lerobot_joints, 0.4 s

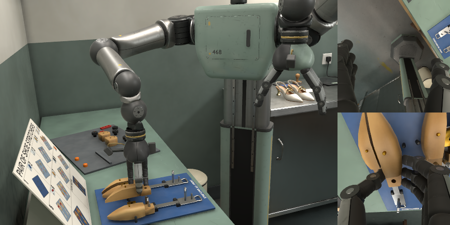R joints 81 31 -98 87 -71 -10 -71, 575 -154 933, 9 5 -99, -81 -57 -10, 21, tips 0 -20 144, 23 20 146, 0 19 146, -23 19 146. L joints 138 40 -130 110 -73 31 -118, 498 256 1207, 0 0 -100, 0 -100 0, 126, tips 0 76 145, 23 -74 147, 0 -74 147, -23 -74 147. Torso joints 850. Base. Camera 1325 354 1429, -85 -45 -29, -45 89 -4
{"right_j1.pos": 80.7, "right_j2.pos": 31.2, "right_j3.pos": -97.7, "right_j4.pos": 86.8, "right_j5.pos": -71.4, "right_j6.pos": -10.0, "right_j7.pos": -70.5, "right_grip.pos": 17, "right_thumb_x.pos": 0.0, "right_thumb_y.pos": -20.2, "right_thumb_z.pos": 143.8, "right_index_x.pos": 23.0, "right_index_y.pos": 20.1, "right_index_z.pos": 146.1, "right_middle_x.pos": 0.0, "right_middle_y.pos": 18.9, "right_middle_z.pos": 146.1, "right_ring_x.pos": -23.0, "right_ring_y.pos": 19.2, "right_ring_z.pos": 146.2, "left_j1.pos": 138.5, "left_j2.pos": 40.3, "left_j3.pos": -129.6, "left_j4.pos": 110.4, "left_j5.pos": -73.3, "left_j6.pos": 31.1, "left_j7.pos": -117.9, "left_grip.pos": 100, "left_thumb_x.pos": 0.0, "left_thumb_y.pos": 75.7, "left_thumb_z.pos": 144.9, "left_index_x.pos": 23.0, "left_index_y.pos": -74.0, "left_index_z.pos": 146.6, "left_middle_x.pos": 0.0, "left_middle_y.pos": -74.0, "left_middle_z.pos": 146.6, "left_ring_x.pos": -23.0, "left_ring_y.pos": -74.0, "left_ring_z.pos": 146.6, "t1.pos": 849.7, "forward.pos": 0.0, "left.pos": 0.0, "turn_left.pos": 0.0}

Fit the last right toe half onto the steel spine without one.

{"right_j1.pos": 80.4, "right_j2.pos": 31.3, "right_j3.pos": -97.6, "right_j4.pos": 86.9, "right_j5.pos": -71.5, "right_j6.pos": -10.4, "right_j7.pos": -69.2, "right_grip.pos": 6, "right_thumb_x.pos": 0.0, "right_thumb_y.pos": -0.1, "right_thumb_z.pos": 135.7, "right_index_x.pos": 23.0, "right_index_y.pos": 8.8, "right_index_z.pos": 142.5, "right_middle_x.pos": 0.0, "right_middle_y.pos": 6.1, "right_middle_z.pos": 141.3, "right_ring_x.pos": -23.0, "right_ring_y.pos": 7.9, "right_ring_z.pos": 142.2, "left_j1.pos": 138.5, "left_j2.pos": 40.3, "left_j3.pos": -129.6, "left_j4.pos": 110.4, "left_j5.pos": -73.3, "left_j6.pos": 31.1, "left_j7.pos": -117.9, "left_grip.pos": 100, "left_thumb_x.pos": 0.0, "left_thumb_y.pos": 75.7, "left_thumb_z.pos": 144.9, "left_index_x.pos": 23.0, "left_index_y.pos": -74.0, "left_index_z.pos": 146.6, "left_middle_x.pos": 0.0, "left_middle_y.pos": -74.0, "left_middle_z.pos": 146.6, "left_ring_x.pos": -23.0, "left_ring_y.pos": -74.0, "left_ring_z.pos": 146.6, "t1.pos": 849.8, "forward.pos": 0.1, "left.pos": 0.1, "turn_left.pos": 0.0}
